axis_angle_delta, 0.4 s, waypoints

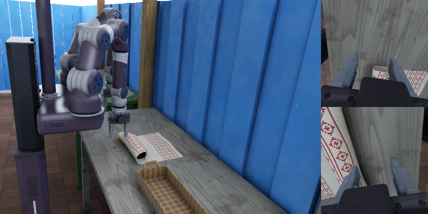R 239 -9 99, 1 0 -100, -100 -2 -1, 63. L 266 256 146, 0 0 -100, 100 1 0, 60. Base. Camera -75 -1128 653, 40 86 -32, 91 -40 7

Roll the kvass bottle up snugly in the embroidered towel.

right position: -0.1 0.0 -1.7; rotation: -0.91 0.41 -0.02 0.2
left position: -0.1 0.0 0.0; rotation: 0.30 0.69 0.65 0.4
